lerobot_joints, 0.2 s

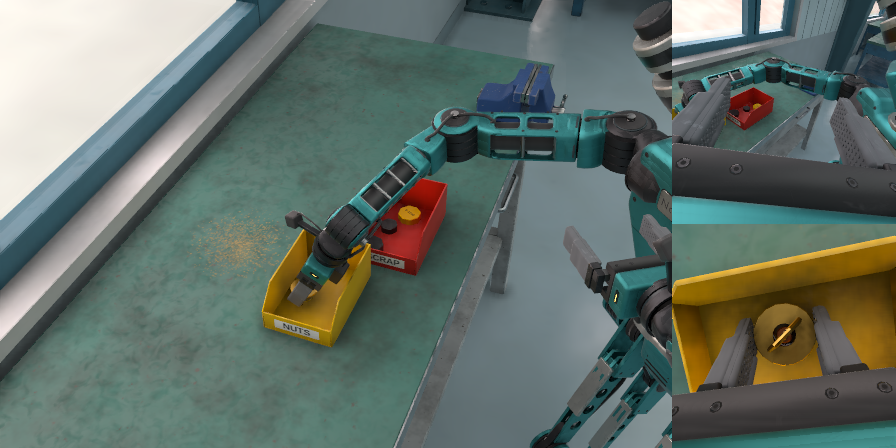R joints 84 40 -93 66 -119 75 77, 629 -363 35, 32 -33 -89, -71 -71 1, 53. L joints 69 35 -16 102 -48 78 -25, 368 105 462, -17 -98 -7, -98 18 -3, 94. Torso joints 173. Camera 955 684 1161, -27 -70 -66, -92 38 -3
{"right_j1.pos": 83.8, "right_j2.pos": 40.2, "right_j3.pos": -92.8, "right_j4.pos": 66.4, "right_j5.pos": -118.5, "right_j6.pos": 74.6, "right_j7.pos": 77.0, "right_grip.pos": 56, "left_j1.pos": 69.1, "left_j2.pos": 35.4, "left_j3.pos": -15.7, "left_j4.pos": 101.6, "left_j5.pos": -48.2, "left_j6.pos": 78.0, "left_j7.pos": -24.6, "left_grip.pos": 100, "t1.pos": 172.6}

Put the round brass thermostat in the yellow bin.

{"right_j1.pos": 83.1, "right_j2.pos": 40.0, "right_j3.pos": -92.9, "right_j4.pos": 65.9, "right_j5.pos": -118.8, "right_j6.pos": 73.9, "right_j7.pos": 77.2, "right_grip.pos": 71, "left_j1.pos": 69.1, "left_j2.pos": 35.4, "left_j3.pos": -15.7, "left_j4.pos": 101.6, "left_j5.pos": -48.1, "left_j6.pos": 77.9, "left_j7.pos": -24.6, "left_grip.pos": 100, "t1.pos": 172.6}
